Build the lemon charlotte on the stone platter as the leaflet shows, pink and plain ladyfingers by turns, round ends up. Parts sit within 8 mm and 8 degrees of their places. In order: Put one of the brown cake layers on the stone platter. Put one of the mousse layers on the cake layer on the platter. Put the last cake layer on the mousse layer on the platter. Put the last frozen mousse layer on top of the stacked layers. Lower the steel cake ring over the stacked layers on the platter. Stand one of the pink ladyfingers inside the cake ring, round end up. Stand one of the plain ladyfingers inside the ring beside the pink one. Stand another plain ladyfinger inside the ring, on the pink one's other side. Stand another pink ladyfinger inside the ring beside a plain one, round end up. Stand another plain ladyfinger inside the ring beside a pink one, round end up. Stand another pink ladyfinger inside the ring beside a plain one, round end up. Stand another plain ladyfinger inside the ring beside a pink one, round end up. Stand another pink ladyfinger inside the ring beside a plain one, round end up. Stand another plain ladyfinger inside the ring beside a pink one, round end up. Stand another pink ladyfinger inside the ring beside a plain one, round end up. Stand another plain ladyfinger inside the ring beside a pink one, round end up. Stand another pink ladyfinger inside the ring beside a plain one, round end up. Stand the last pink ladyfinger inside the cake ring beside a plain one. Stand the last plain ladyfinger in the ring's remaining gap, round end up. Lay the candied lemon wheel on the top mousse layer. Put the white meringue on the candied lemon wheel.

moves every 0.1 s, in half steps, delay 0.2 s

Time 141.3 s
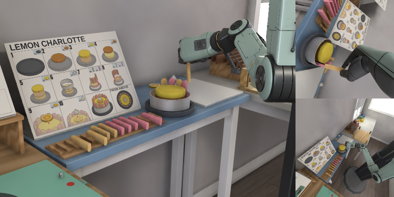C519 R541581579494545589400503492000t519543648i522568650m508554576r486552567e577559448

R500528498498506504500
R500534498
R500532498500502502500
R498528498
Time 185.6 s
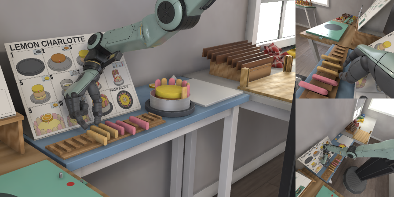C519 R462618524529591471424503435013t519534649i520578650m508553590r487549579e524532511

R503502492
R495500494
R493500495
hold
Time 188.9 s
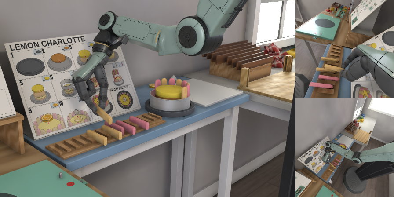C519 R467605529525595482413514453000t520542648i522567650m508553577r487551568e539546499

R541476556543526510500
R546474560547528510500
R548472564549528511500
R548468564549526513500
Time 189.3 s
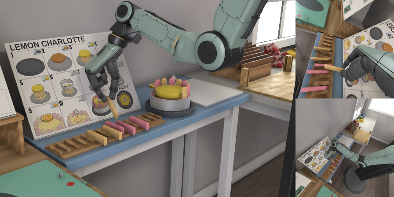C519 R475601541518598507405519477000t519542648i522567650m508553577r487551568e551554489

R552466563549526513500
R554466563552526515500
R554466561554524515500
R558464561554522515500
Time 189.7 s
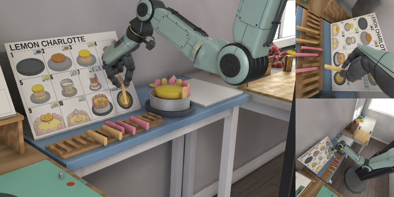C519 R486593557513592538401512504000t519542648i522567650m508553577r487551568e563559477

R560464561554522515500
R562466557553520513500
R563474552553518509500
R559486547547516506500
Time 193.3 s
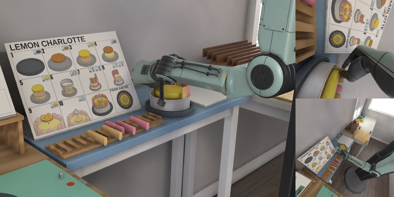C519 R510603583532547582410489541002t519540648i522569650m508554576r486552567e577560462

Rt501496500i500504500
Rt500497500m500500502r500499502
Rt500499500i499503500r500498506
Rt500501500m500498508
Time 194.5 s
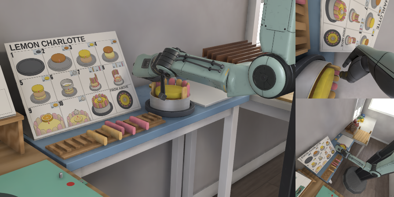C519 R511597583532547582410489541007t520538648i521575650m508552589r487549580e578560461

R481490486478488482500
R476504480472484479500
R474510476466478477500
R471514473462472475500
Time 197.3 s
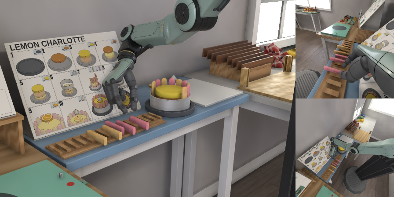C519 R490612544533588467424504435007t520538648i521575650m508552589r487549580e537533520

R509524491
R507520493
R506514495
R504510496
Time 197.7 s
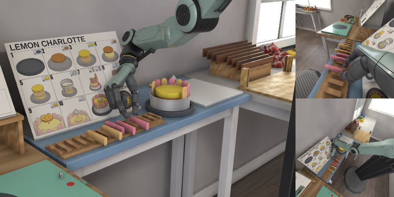C519 R492616542533588467424504435007t520538648i521575650m508552589r487549580e538534519

R504506498
R502504498
hold
hold
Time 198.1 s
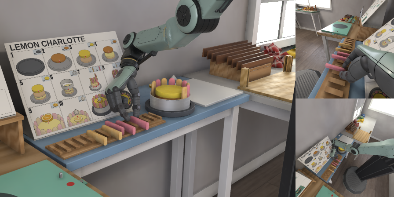C519 R493618541533588467424504435007t520538648i521574650m508552589r487549580e538535519

hold
Rt500503500i501496500
Rt500504500i501495500
Rt500504500i501494500
Rt500504500i500494500
Rt500501500i500498500
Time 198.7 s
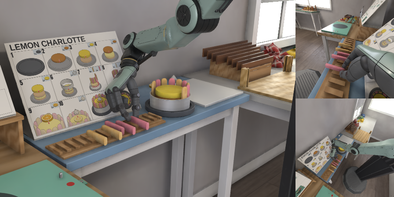C519 R492618541533588467424503435002t520541648i522571651m508552589r487549580e538535519

Rt500503499i500495498r500500499
Rt501508497i502490496m500500497r500500496
Rt501512496i502487495m500500496
R500500500m500500496r500500496
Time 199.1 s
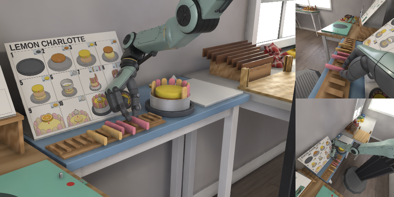C519 R492618541533588467424503435000t520541649i522568650m508552589r487549579e538535519

R500496502t501510497i502490497m500500496r500500497
R498488504t501509497i502491497m500500496r500500497
R494480505t501505499i501495499m500500496r500501497
R493474507t500504499i500495498m500500496r500501497
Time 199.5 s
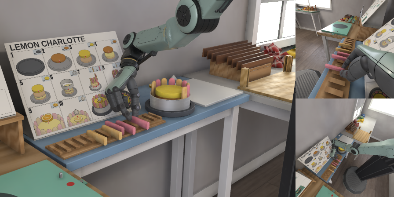C519 R492617542533588467424504435000t520542648i522568650m508552583r487549574e538535519

R493470509r500501497
R491464513503500508500m500501498r500501498
R492460519508496523500
R496464522513496533500t501505499
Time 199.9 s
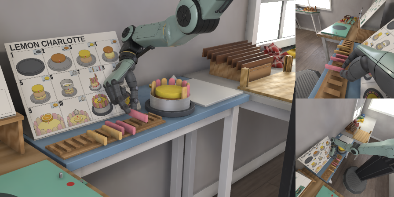C519 R491611543532589467424503435000t519542648i522568650m508553579r487550570e538535519

R504470522517498535500t501507498i501493498m500500499
R508476519521502532500t501509497i501491497r500501499
R510478521525506532500t502510497i502490497m500500498
R512478521527510530500t502511497i502489496r500501499
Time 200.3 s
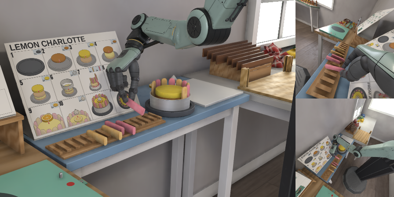C519 R490604549511597479426494433000t519542648i522568650m508553578r487551569e545541513

R516476523531514527500i502488496r500500499
R520474524537518529500
R523472526541520528500
R525472526541522528500i502489496
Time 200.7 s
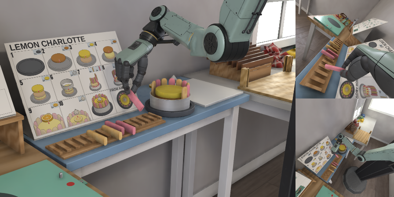C519 R492599555488599501422492438000t520542648i522567650m508554576r487552568e556550502

R527470528541524526500
R527470530541526526500
R529468529542526524500
R533468527542528524500
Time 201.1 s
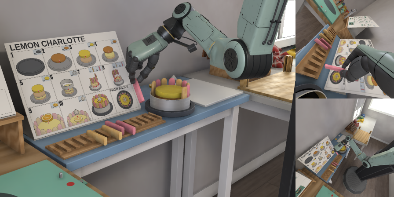C519 R496592562472590534414492450000t520542648i522567650m508554576r487552568e567557486

R535468527540530524500
R537468529538532523500
R537470527538532523500
R538480525536532519500
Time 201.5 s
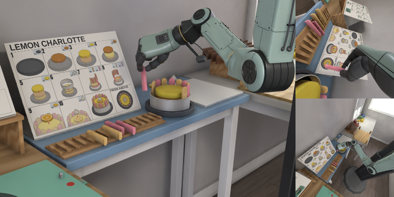C519 R503584570469570565406489467000t520542648i522567650m508554576r487552568e575560468

R536490521530530515500
R525506514521520510500
R515516507512512503500
R506512503t502510497i501491497m500501499
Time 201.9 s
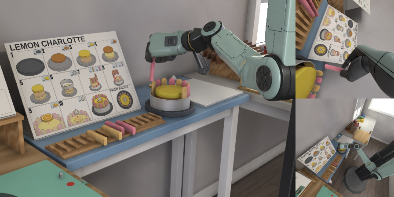C519 R511579575477549584403482484000t520542648i522567650m508554576r487552568e579560454

Rt502509497i501492497
Rt501505499i500496499
Rt501504499m500499501r500500501
Rm500499502
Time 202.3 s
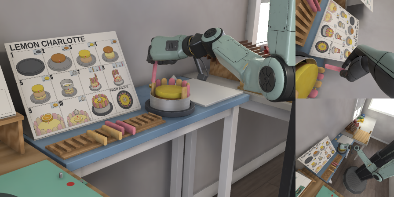C519 R513581576480546587402482487000t520542648i522568650m508554575r487552568e580560451

Rm500499502r500499502
R500512498498504500500
R498526496496506500500
R498532496498504500500
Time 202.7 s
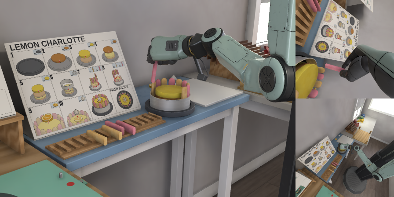C519 R513581576481546587402482488000t520542648i522568650m509553577r487551569e580560451

R500532498
R502528500
R506522501
R506522501
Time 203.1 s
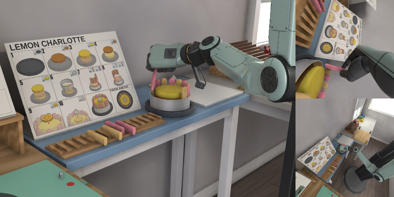C519 R513588575483547587402482490000t520542648i522568650m509553577r487551570e581560450

R502522500
R496522500500502496500
R492522501499502492500
R488528501501504490500
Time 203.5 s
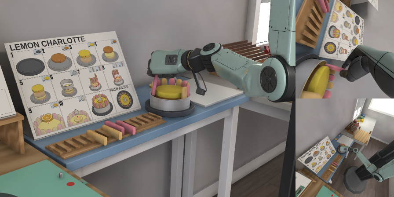C519 R513593576483547587402482490000t520542648i522568650m509553577r487551570e580560450

R488534503503506488500
R490532503501504490500t500505498i501494498m500500501
R494526501499500494500t500506498i501493498
R498520500500500496500i501494498m500501499r500501499
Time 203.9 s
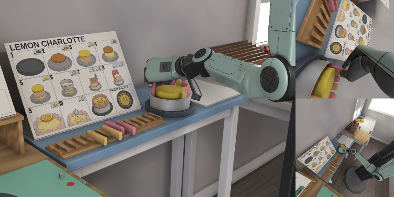C519 R511600576490547588401490494000t520542648i522568650m509553578r487551570e581560452

R500512500t501505499i501495498m500500499r500500499
R500506500
Rm500500501r500500501
Rr500500501
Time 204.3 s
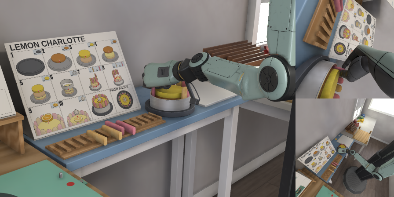C519 R511603577491548588400493494000t519542648i522568650m509554577r487551569e581560453

hold
Rt501504499i501496499
Rt500502500i500498500
Rt500499500i499500500
Ri500500499
Rt500499500i500501500
R500500500t501499500i500501500
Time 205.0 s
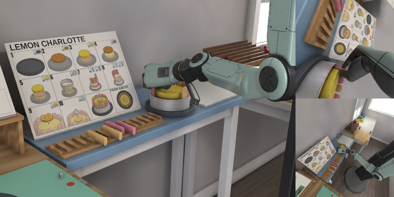C519 R511603576491548587400493494002t519541648i521569650m509554578r487551570e581560453

Rt501498500i500503500
Rt501496500i500504500
Rt500497500i499505500m500499502r500499502
Ri499504500m500500502r500498505
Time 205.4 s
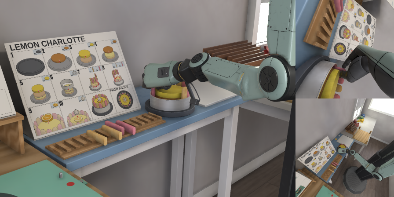C519 R511604576491548587400493494004t520539648i522571650m509554578r487551570e581560453

Rt500499500m500498505r500499506
R500498500m500498506r500499506
R502494500i500501500r500499505
R502486500m499499504
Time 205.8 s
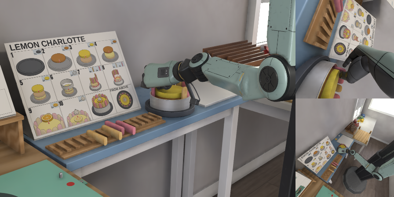C519 R511603576491548587400493494008t520536648i521576650m509552582r487549575e581560453

R502478500m499500503
R500466500
R498458498m500501502
R481464486489492495500
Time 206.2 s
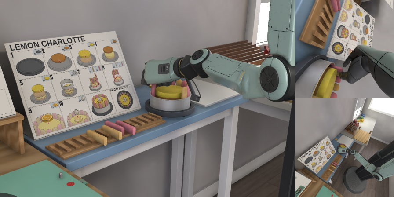C519 R511600576491548587400493494008t520536648i521577650m508551588r487548579e581560453

R461480468477484488500m500501501
R445500451464480483500m500501501
R436518438454476480500
R429522432450476479500
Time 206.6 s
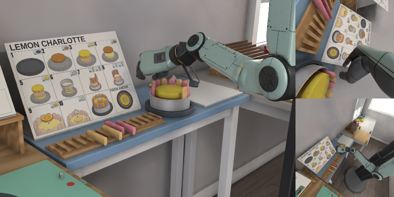C519 R505594571488558581401497487009t520536648i521577650m508552589r487548579e580560454

R429524430448478479500
R431524428448478477500
R433522426448478477500
R433520426448480477500
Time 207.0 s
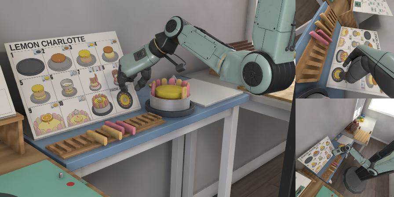C519 R490600555488585552405505470009t520536648i521577650m508552590r487548579e574560467

R433518426445482475500
R435514430447484475500
R440512433452484476500
R448510439456484478500
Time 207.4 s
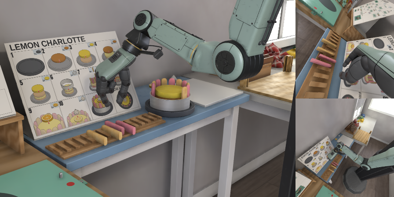C519 R477605538501599515411508455009t520536648i521577650m508552590r487548579e560557482

R457508446460486480500
R461506451464490481500
R466506457470490483500
R471506465475490486500
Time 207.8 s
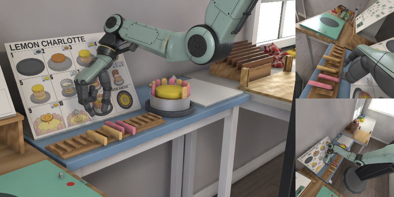C519 R467608524518597485418507443009t520536648i521577650m508552590r487548579e543550494

R475508468477492486500
R482512476481494490500
R489518485489496495500
R495514492496498498500
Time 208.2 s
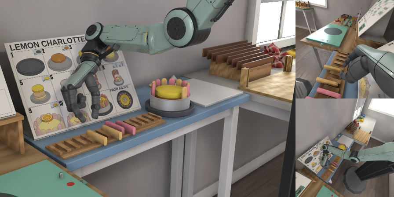C519 R461609515531590469423505437009t520536648i521577650m508552590r487548579e530540502

R500506498
hold
hold
R500502500
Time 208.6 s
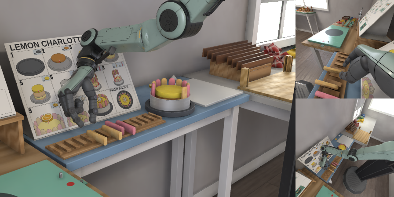C519 R460612514533588467424504435009t520536648i521577650m508552590r487548579e525536505

R504512496
R507520493
R509522491
R507520493
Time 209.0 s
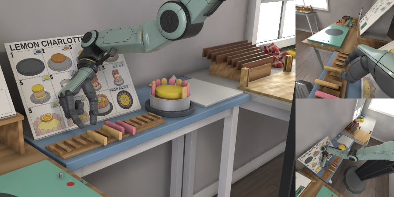C519 R461613514533588467424504435009t520536648i521577650m508552590r487548579e525536504

R505516493
R504510496
R502506498
R502504498
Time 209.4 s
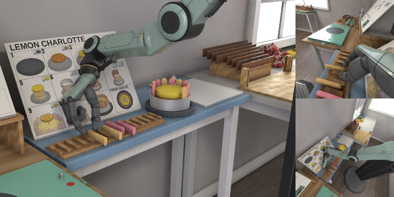C519 R462617512533588467424504435009t520536648i521577650m508552590r487548579e526537504

hold
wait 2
Rt500502500i500498500
Rt500504500i500496500
R500502500
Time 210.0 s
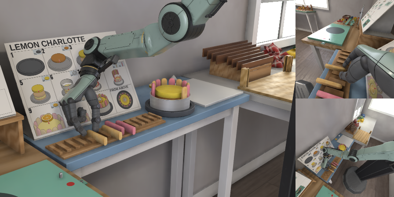C519 R462618512532589467424504435009t520536648i521577650m508552590r487548579e526537504

Rt499503500i500495500
Rt499503500i500495500
Rt500503500i501495500
Rt500503500i500495500
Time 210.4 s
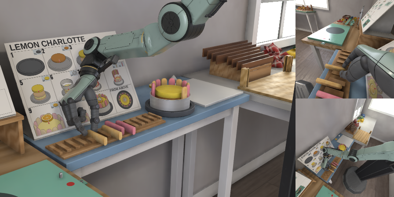C519 R462618512532589467424503435003t519540648i521573650m508552590r487548579e526537504

Rt500499500i500498499
Rt501504499i501495498m500500499r500500499
Rt501509497i501491496m500499496r500500497
Rt501512496i502489496r500500496
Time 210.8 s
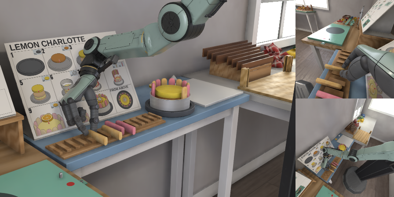C519 R462618512532589467424504435001t519541649i521569650m508552590r487548579e526537504

Rm500500496r500500496
R500498500t500507498i501494498m500500496r500500497
R498494500t500503499i500497499m500500496r500500497
R496488502m500500496r500501497
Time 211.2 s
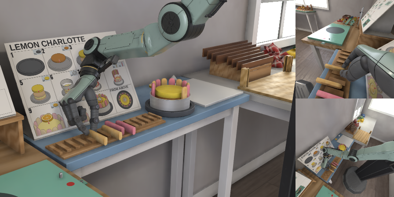C519 R463618512532589467424504435000t520543648i522568649m508552585r487548575e526537504

R494482505m500500497
R495474507m500501498r500501498
R493468509
R494468517500502504500
